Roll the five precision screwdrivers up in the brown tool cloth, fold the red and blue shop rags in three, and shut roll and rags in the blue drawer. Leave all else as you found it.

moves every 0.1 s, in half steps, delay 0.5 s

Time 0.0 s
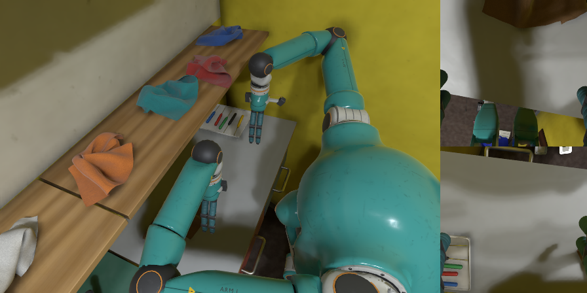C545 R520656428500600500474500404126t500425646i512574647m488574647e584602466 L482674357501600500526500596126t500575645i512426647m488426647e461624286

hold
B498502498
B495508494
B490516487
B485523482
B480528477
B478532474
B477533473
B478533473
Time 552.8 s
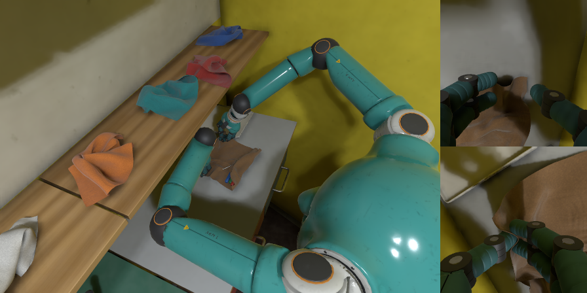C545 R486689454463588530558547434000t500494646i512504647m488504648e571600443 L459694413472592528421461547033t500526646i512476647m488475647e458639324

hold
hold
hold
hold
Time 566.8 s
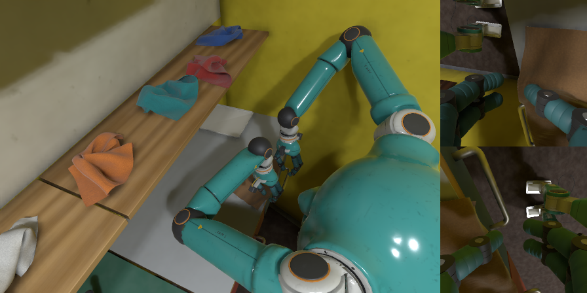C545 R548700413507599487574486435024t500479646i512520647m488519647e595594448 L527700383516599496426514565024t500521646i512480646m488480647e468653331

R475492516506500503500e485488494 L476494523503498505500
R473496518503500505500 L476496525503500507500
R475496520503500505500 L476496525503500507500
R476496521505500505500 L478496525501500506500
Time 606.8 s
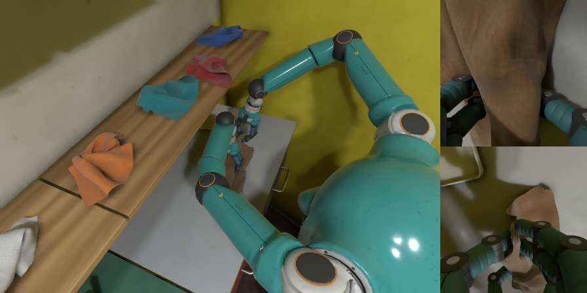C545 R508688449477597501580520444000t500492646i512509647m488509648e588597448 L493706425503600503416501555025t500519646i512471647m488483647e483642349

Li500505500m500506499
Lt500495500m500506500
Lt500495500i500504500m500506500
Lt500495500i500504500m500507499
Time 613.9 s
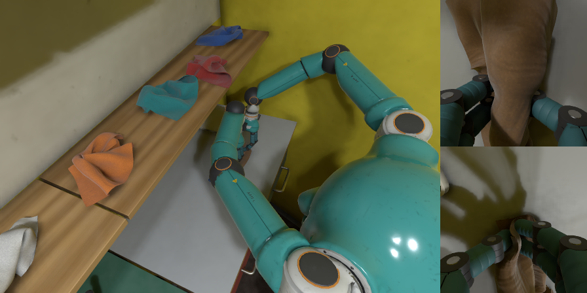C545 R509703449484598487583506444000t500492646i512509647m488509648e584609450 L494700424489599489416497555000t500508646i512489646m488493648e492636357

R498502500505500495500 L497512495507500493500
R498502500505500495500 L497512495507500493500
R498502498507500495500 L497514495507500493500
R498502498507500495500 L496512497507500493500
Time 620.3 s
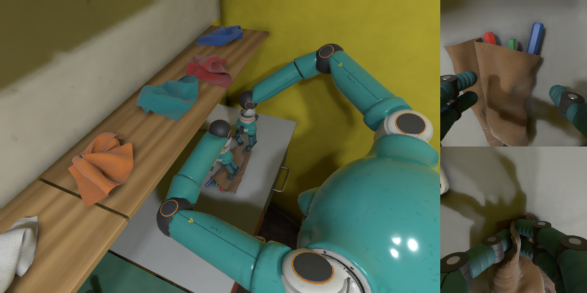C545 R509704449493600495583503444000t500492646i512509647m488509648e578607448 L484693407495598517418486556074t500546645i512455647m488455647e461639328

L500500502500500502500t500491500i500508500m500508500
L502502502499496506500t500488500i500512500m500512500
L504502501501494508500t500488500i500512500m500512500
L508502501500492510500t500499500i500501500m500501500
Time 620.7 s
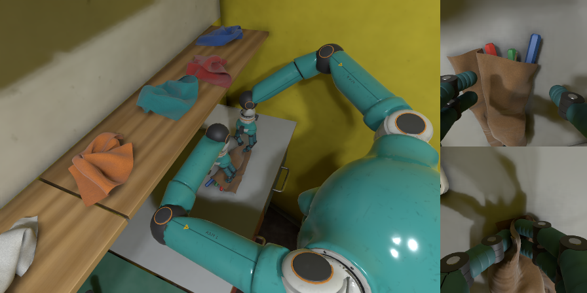C545 R509704449493600495583503444000t500492646i512509647m488509648e578607448 L483692405495598518418485555074t500546645i512455647m488455647e459639325

L506504503500492510500t500495499i500504499m500504499
L508504503498492510500t500499500i500501500m500501500
L508506501498490510500t500496500i500504500m500504500
L510506500500490510500
L514508498500492510500t500498500
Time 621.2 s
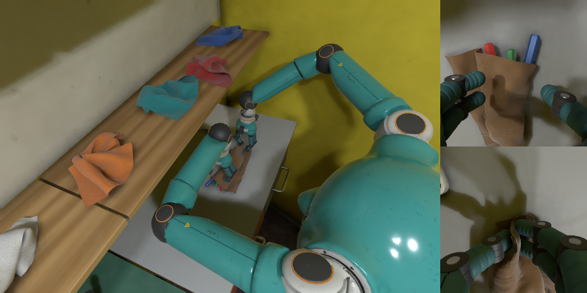C545 R509704449493600495583503444000t500492646i512509647m488509648e578607448 L483693405491598518417482553053t500535645i512465647m488465647e459639326

L516510499498490510500t500494499i500504499m500505499
L518512499499490508500t500499500i500501500m500501500
L518512499501492508500t500501500m500501500
L513518496499494506500
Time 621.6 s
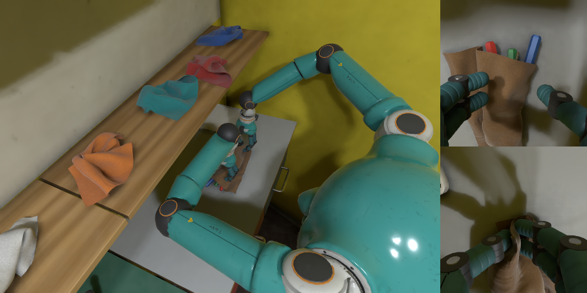C545 R509704449493600495583503444000t500492646i512509647m488509648e578607448 L484693405482597517415476548048t500532645i512468646m488467647e461639329

L509524497499496504500
L504524499
L502518500
L500508500
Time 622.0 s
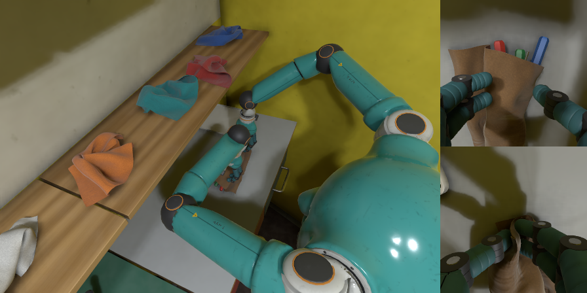C545 R509704449493600495583503444000t500492646i512509647m488509648e578607448 L487695405474596515414470542040t500528645i512471646m488471646e464639333

L500504500
hold
hold
hold
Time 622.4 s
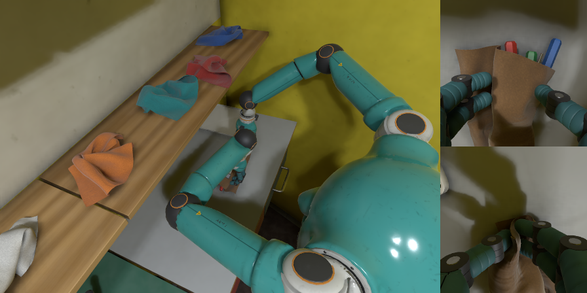C545 R509704449493600495583503444000t500492646i512509647m488509648e578607448 L489700404471595514414468539043t500530645i512470646m488470646e466642334

L500502500
hold
hold
hold
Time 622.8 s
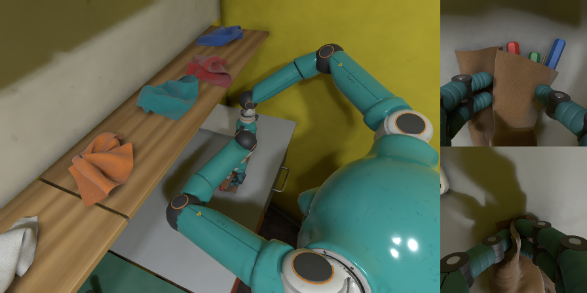C545 R509704449493600495583503444000t500492646i512509647m488509648e578607448 L489701404471595514414468539043t500530645i512470646m488470646e466642334

hold
L500502500
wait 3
L500502500
hold
hold
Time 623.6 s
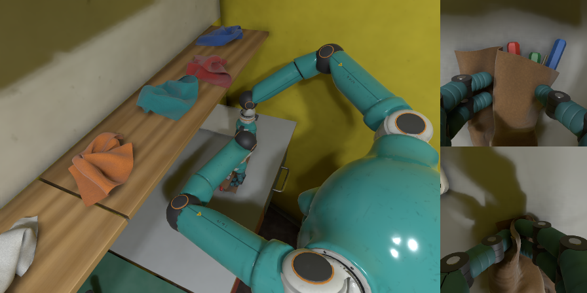C545 R509704449493600495583503444000t500492646i512509647m488509648e578607448 L489701404471595514414468539043t500530645i512470646m488470646e466643334

hold
L500502500
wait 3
L500502502
hold
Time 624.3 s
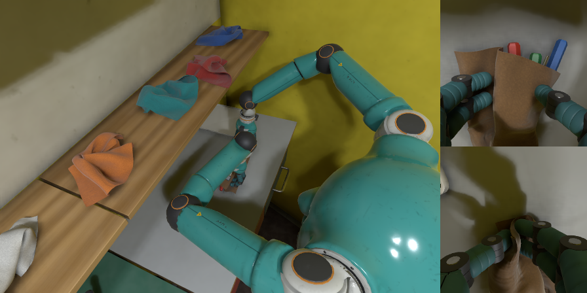C545 R509704449493600495583503444000t500492646i512509647m488509648e578607448 L489702404471595514414468539043t500530645i512470646m488470646e466643334

L500502500
hold
hold
hold
L507500497
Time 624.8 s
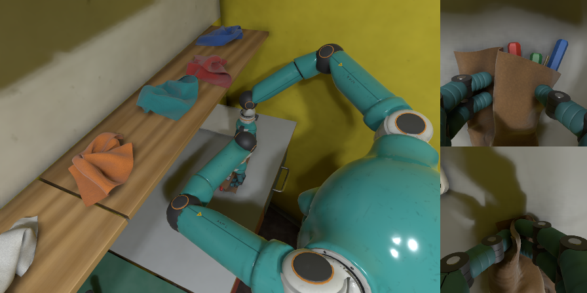C545 R509704449493600495583503444000t500492646i512509647m488509648e578607448 L489702404471595514414468539043t500530645i512470646m488470646e466643334

L515500492
L520500491
L518500491
L518502491
L518502491
L518500491
L518500491
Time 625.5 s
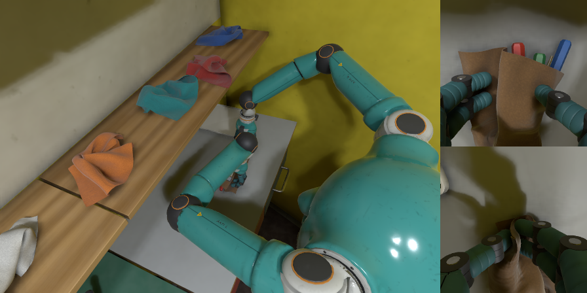C545 R509704449493600495583503444000t500492646i512509647m488509648e578607448 L491702404471595514414468539043t500530645i512470646m488470646e466643334

L518500491
L518500491
L518500491
L518500491
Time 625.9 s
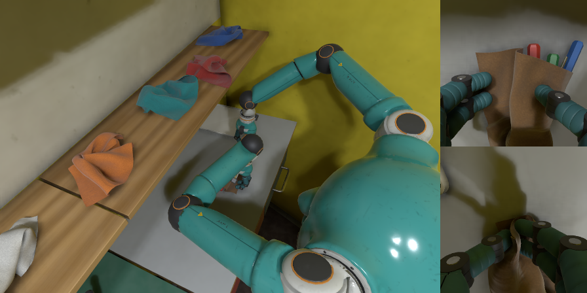C545 R509704449493600495583503444000t500492646i512509647m488509648e578607448 L495703402471595514414468540043t500530645i512470646m488470646e467644334

hold
hold
L500500500
hold
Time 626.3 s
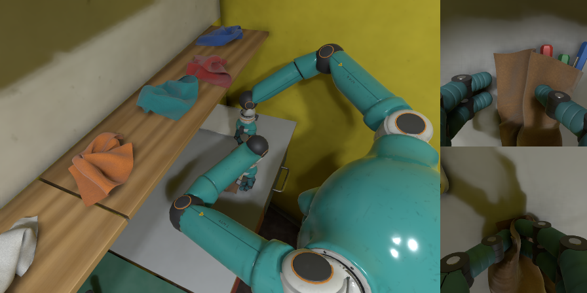C545 R509704449493600495583503444000t500492646i512509647m488509648e578607448 L499702400471595514414468539043t500530645i512470646m488470646e467645335

hold
L498496502
L493490505
L489486508
L484486510
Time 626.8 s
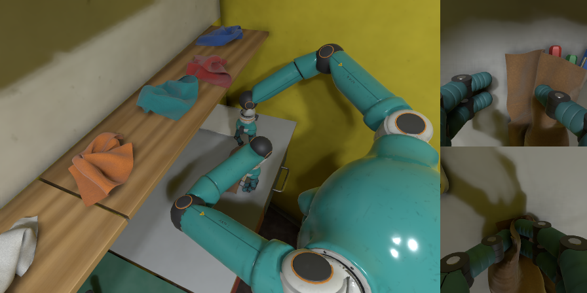C545 R509704449493600495583503444000t500492646i512509647m488509648e578607448 L501702398471595514414468539043t500530645i512470646m488470646e468645335

L480490511
L476496512
L476500512
L476502512
L482508511
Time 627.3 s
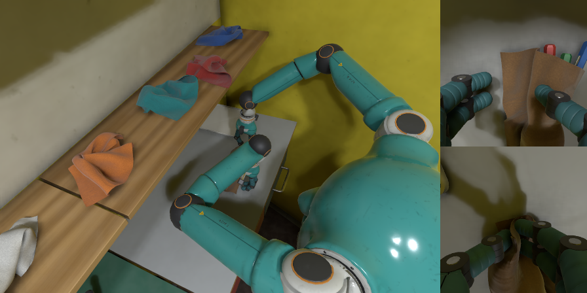C545 R509704449493600495583503444000t500492646i512509647m488509648e578607448 L500701399471595514414468540043t500530645i512470646m488470646e467644335

L487514508
L493516503
L498512502
L500506500
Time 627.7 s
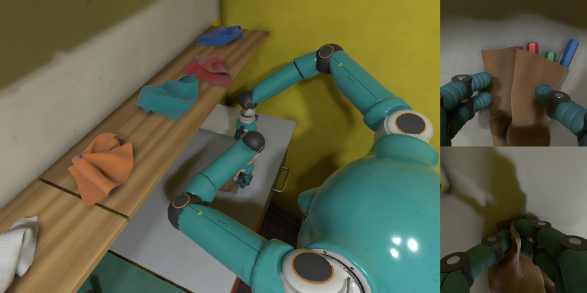C545 R509704449493600495583503444000t500492646i512509647m488509648e578607448 L495699402471595514414468540043t500530645i512470646m488470646e466643335

hold
L500500500
hold
hold
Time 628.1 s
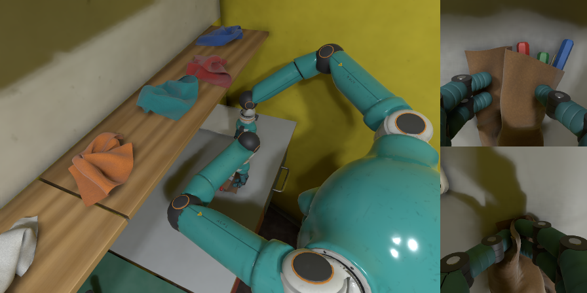C545 R509704449493600495583503444000t500492646i512509647m488509648e578607448 L492702403471595514414468539043t500530645i512470646m488470646e466643334

L500502500
hold
L500502500
hold
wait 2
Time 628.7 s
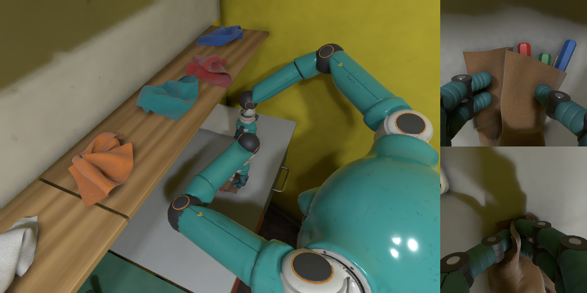C545 R509704449493600495583503444000t500492646i512509647m488509648e578607448 L492703403471595514414468539043t500530645i512470646m488470646e466644334

L500502500
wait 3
L500502500
hold
hold
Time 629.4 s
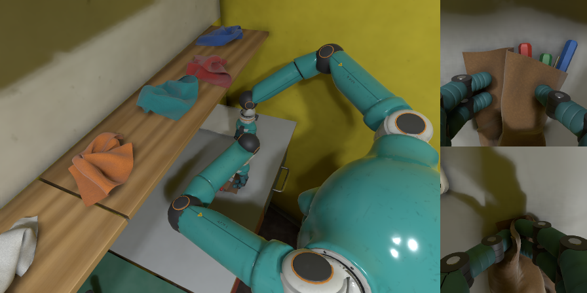C545 R509704449493600495583503444000t500492646i512509647m488509648e578607448 L492703403471595514414468539043t500530645i512470646m488470646e466644334

hold
L500502502
hold
L500502500
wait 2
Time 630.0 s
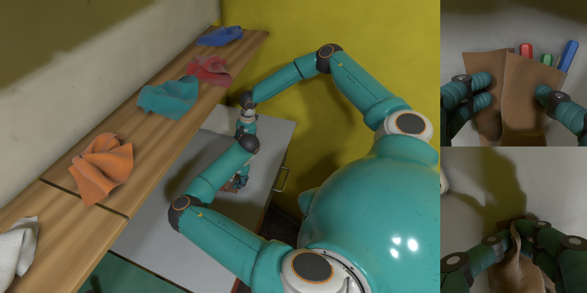C545 R509704449493600495583503444000t500492646i512509647m488509648e578607448 L492703403471595514414468539043t500530645i512470646m488470646e466644334

hold
Lm500499500
L500502500
L500504500i500499501
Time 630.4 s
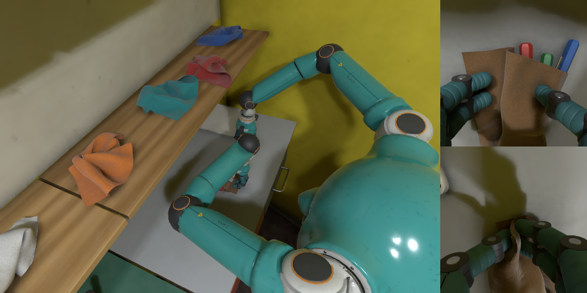C545 R509704449493600495583503444000t500492646i512509647m488509648e578607448 L492704403471595514414468539043t500530645i512471646m488471646e467644334

hold
Lm500499501
Li500498501
hold
Li500497501m500498501
L505504497
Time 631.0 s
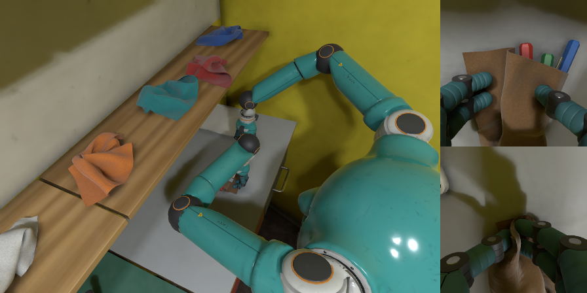C545 R509704449493600495583503444000t500492646i512509647m488509648e578607448 L492704403471595514414468539043t500530645i512471646m488471646e467644334

L511504492
L518504491m500497500
L520504491i500496500
L520504491
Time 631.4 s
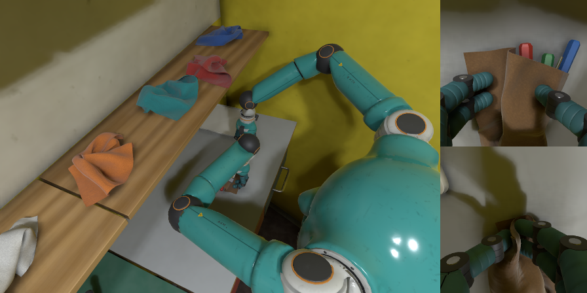C545 R509704449493600495583504444000t500492646i512509647m488509648e578607448 L492704403471595514414468539042t500530645i512472647m488471647e467644334

L518504491i500495501
L518504489m500496501
L520504489
L520504489
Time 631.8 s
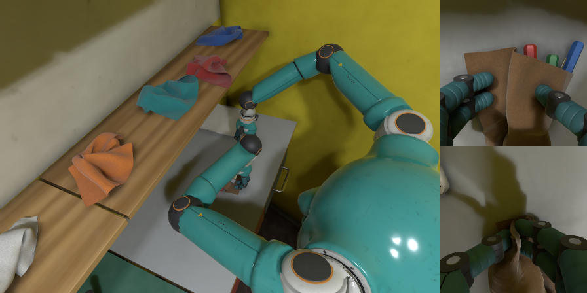C545 R509704449493600495583503444000t500492646i512509647m488509648e578607448 L494704402471595514414468539042t500530645i512472647m488472647e467645334

L520504491
L520506491i500496501
L518506491
L511506492
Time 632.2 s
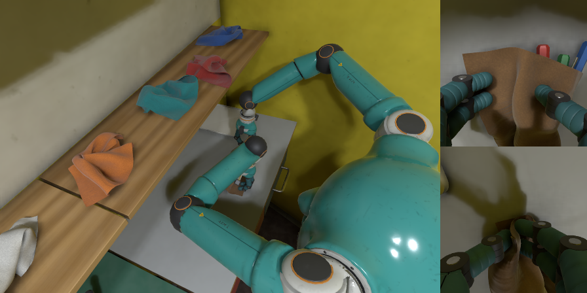C545 R509704449493600495583503444000t500492646i512509647m488509648e578607448 L498704400471595514414468539043t500530645i512471646m488471646e467646335

hold
Li500495500m500497500
hold
Lt500497500i500502500m500503500
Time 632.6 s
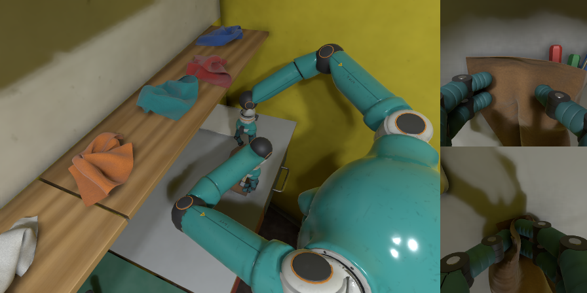C545 R509704449493600495583503444000t500492646i512509647m488509648e578607448 L501703398471595514414467539043t500530645i512471647m488470647e468646335

L502504498496498497500t500498500i500501500m500501500
L500506498495496493500t500495500i500504500m500504500
L500506500494496487500t500500501i500499500m500500501
L498504498494496485500t500497500i500502500m500502500
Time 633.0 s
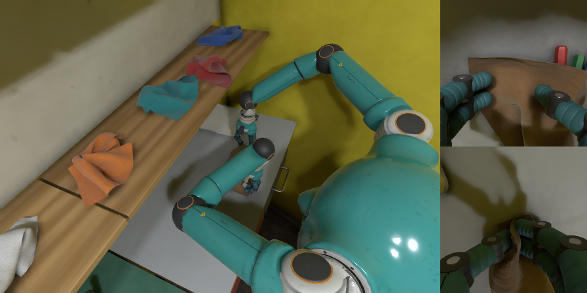C545 R509704449493600495583503444000t500492646i512509647m488509648e578607448 L503703398471595514414468539043t500530645i512471647m488470647e468647335

L498504498495496483500t500499501i500501501
L500506498493494483500t500497499i500501500m500502500
L500504498493494483500t500501500i500500501m500500501
L500504498493496483500t500501500
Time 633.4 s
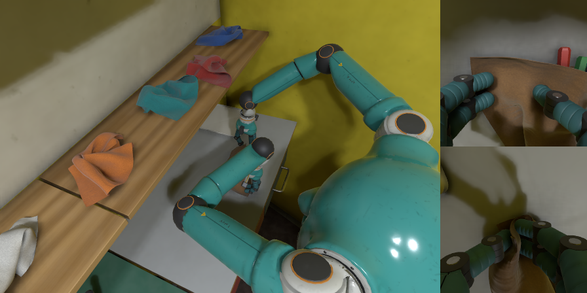C545 R509704449493600495583503444000t500492646i512509647m488509648e578607448 L503704397473596512413470539038t500528645i512473646m488473646e469647335

L500502500493496483500
L500502500495494483500m500498500
L500502500496496487500
L500502498495498491500
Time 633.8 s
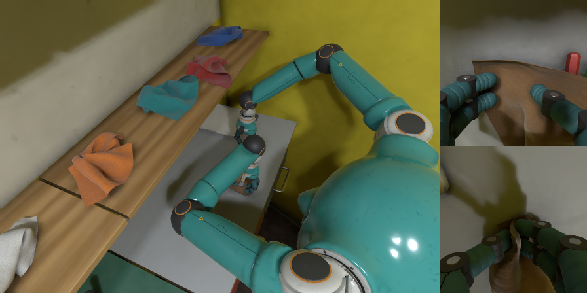C545 R509704449493600495583503444000t500492646i512509647m488509648e578607448 L503705397484599507408483537033t500526646i512475646m488476646e468649333

hold
hold
hold
hold
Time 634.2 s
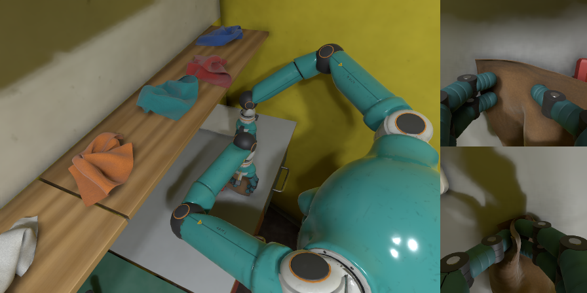C545 R509704449493600495583503444000t500492646i512509647m488509648e578607448 L504705396497600501406497533034t500526645i512475647m488476647e467650332

hold
L500502500
hold
hold
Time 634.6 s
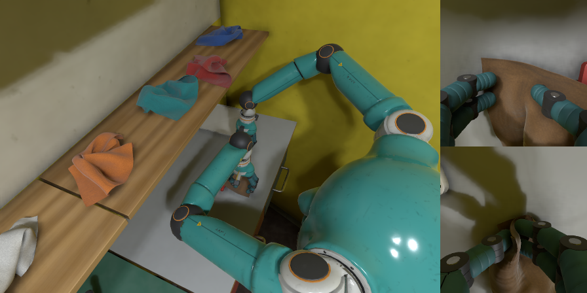C545 R509704449493600495583504444000t500492646i512509647m488509648e578607448 L504705396501600499405501533035t500526645i512475647m488474647e467651332

hold
Lt500495500i500505500m500505500
hold
Lt500495500i500506500m500505500
Lt500495500i500506500m500505500
Lt500495500i500505500m500505500
Lt500495500i500505500m500505500
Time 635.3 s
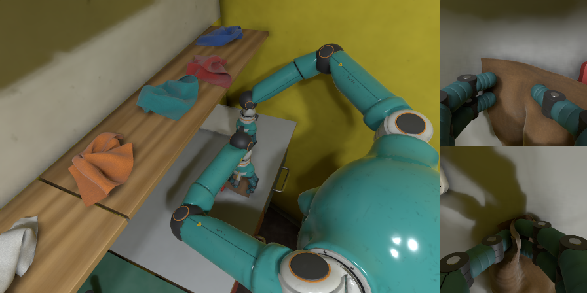C545 R509704449493600495583503444000t500492646i512509647m488509648e578607448 L504706396501600499405501533035t500526645i512475647m488474647e467651332

Lt500495500i500505500m500505500
Lt500495500i500505500m500505500
Lt500495500i500505500m500505500
Lt500495500i500505500m500505500
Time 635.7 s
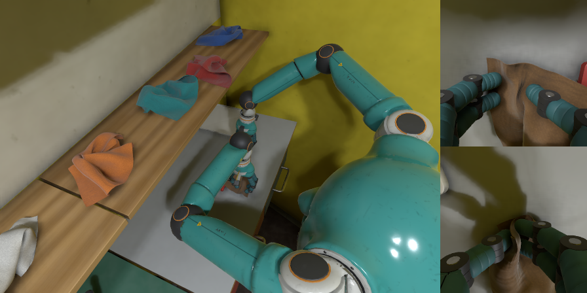C545 R509704449493600495583503444000t500492646i512509647m488509648e578607448 L504706396501600499405501533023t500521646i512481647m488480647e467651332

Lt500495500i500505500m500505500
Lt500495500i500506500m500505500
Lt500495500i500506500m500506500
Lt500494500i500506500m500506500
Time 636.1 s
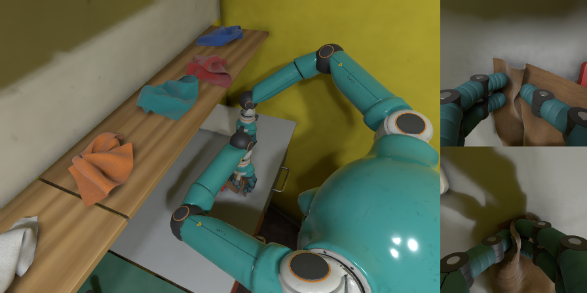C545 R509704449493600495583503444000t500492646i512509647m488509648e578607448 L504706396501600499405501533011t500514646i512487647m488486647e467651332

Lt500498499i500507499m500506499
Lt500496498i500504498m500503498
Lt500491496i500507497m500506497
Lt500488495i500508496m500507497
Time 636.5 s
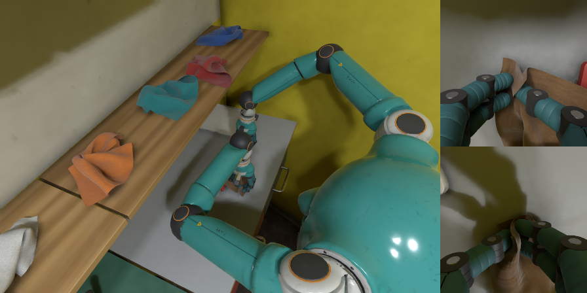C545 R509704449493600495583503444000t500492646i512509647m488509648e578607448 L504705396501600499405501533001t500509646i512492647m488491647e467651332

hold
L500504500t500490496
hold
hold
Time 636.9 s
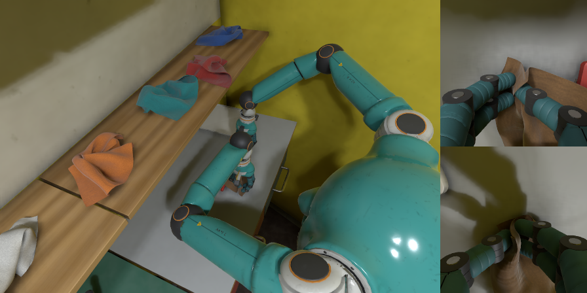C545 R509704449493600495583503444000t500492646i512509647m488509648e578607448 L504705396501600499405501533000t500510647i512494648m488494648e467651332

Lm500507497
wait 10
R500500500 L500502500
R500496500t500505496i500497497m500496497 L500498500
R500492500t500491499i500509499m500508499 L500496498
R500490500500498500500t500480499i500519499m500519499 L500492498
R500488498t500478500i500520500m500521500 L502490498500502500500
R503488496500498498500m500514500 L502490498
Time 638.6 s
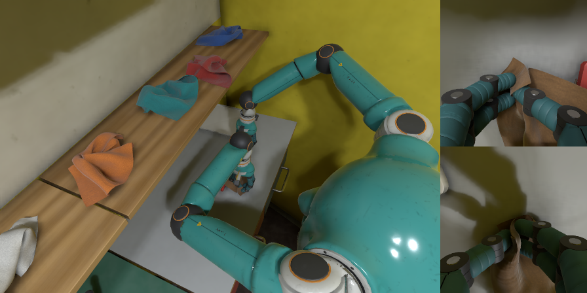C545 R509704449493600495583503444000t500492646i512509647m488509648e578607448 L504705396501600499405501533000t500507646i512494647m488495647e467651332

R502490498e497486495 L502490498500502500500
R500490498502498500500t500498500e497488495 L500490498
R501488496502498500500 L500490498
R503488496500498498500 L502490498500502500500
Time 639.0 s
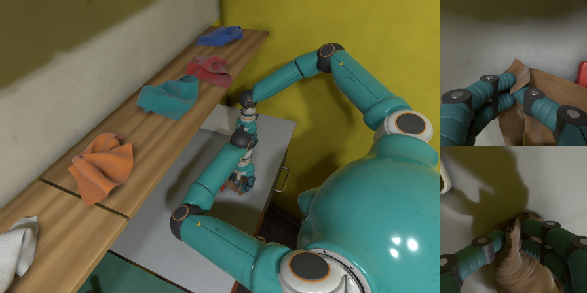C545 R509702449493600495583503445024t500479645i512520646m488520647e578606448 L504704396501600499406501533000t500507646i512494647m488495647e467650332

R502492498500498498500 L502492498
R500490498500498500500 L502490498
R502488498500498500500 L500490498502502500500
R502488498 L502490498
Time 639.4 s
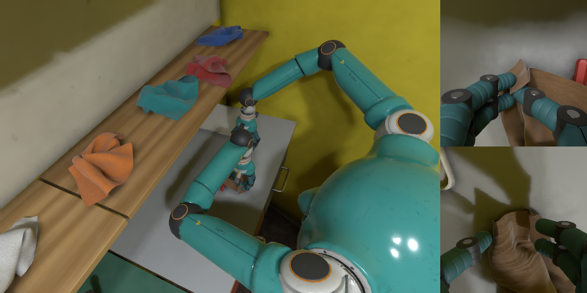C545 R509699448493600496584504446044t500469645i512530646m488529647e578604447 L504702396501600499406501534000t500507646i512494647m488495647e466649332

R500488498502498500500 L502490498
R500488498 L502490498
R502488498500498498500 L500490498500502502500
R502490498500498498500 L502490498
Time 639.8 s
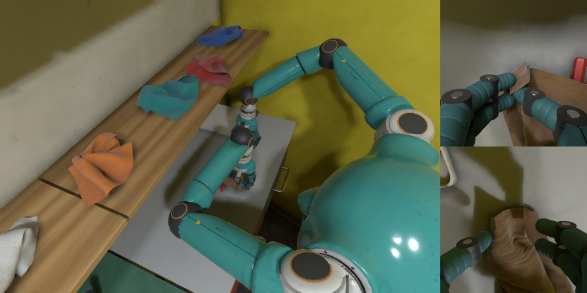C545 R510697448494600496585503447044t500469645i512530646m488529647e579603447 L505700395501600499406501535000t500507646i512494647m488495647e466648332

R500492498 L502494498
R500494498500498500500 L502496498
hold
L500498500
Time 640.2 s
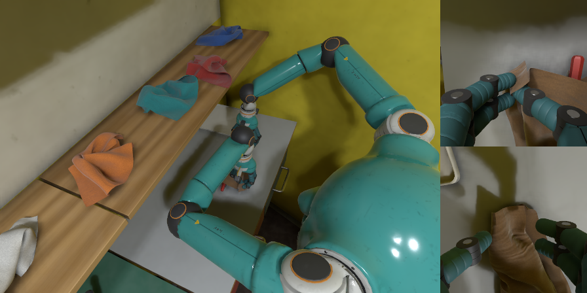C545 R510694447494600497586504448044t500469645i512530646m488530647e580601447 L505697395501600500407500536000t500507646i512494647m488495647e466647332

hold
hold
hold
R505500495504498503500t500501500i500499500m500498500 L498496500502502500500
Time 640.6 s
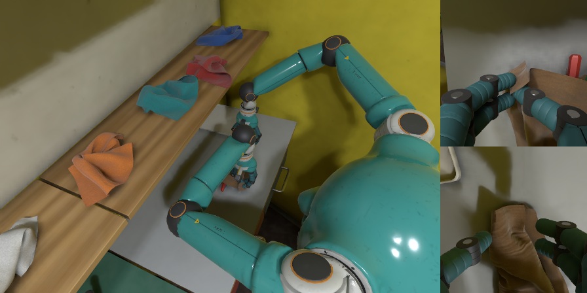C545 R510693447495600497586503450044t500469645i512530646m488530647e580600447 L505696394500600500407500537000t500507646i512494647m488495647e466646332

R508498489505498507500t500505500i500496500m500495500 L494490499504502501500
R511496482506496513500 L492484499506502501500
R514496476508494515500t500504500i500496500e526476500 L490480498508504503500
R517496472508494515500i500499500m500498500 L490478498508504503500
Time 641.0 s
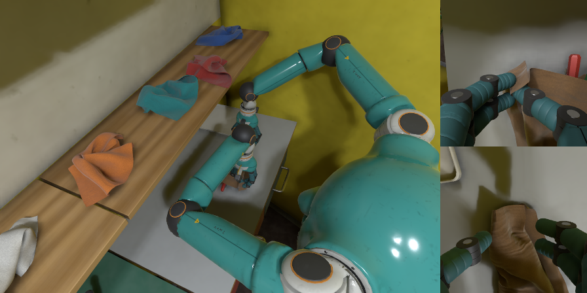C545 R510693447495600497586503450044t500469645i512530646m488530647e580600447 L505696395500600500407500537000t500507646i512494647m488495647e466646332

R516496474508494515500t500505499i500496500m500495499 L490478498508504501500
R516496474508492515500t500501500i500499500m500499500 L488476500508504501500
R516498474508492515500t500499500m500501500 L488478500508504503500
R511496480506496513500 L492484499506502503500
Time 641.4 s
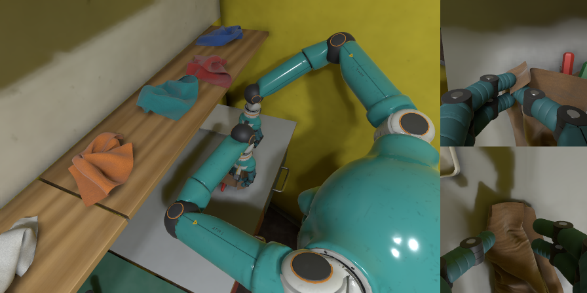C545 R512692444488599501587511452036t500473645i512527646m488525647e583598447 L504694394499600503408498538000t500507646i512494647m488495647e465645331

R508498485505498509500 L494488499504502501500
R503500492501498504500
R500500498 L500498502502500500500
L500500500
